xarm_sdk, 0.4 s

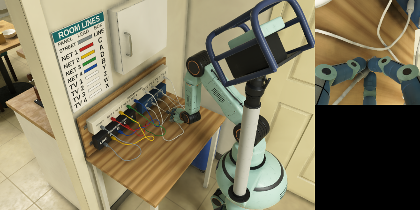R 493 -148 53, 71 -34 -61, -14 -92 36, 8, tips 0 -11 147, 8 4 146, -11 11 146. Base. Camera -186 913 1200, 46 -61 -64, -80 -60 -1
arm.set_servo_cartesian([492.8, -147.9, 53.0, 149.6, -44.8, 14.0])
arm.set_gripper_position(47)
arm.move_thumb(0.0, -11.0, 147.4)
arm.move_index(8.5, 4.4, 146.3)
arm.move_middle(-11.0, 10.7, 146.2)
base.move(0.0, 0.0, 0.0)

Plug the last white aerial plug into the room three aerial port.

arm.set_servo_cartesian([480.3, -119.6, 117.7, 149.8, -43.7, 22.2])
arm.set_gripper_position(0)
arm.move_thumb(0.0, -3.1, 143.4)
arm.move_index(7.8, 5.1, 146.9)
arm.move_middle(-3.9, -0.8, 140.9)
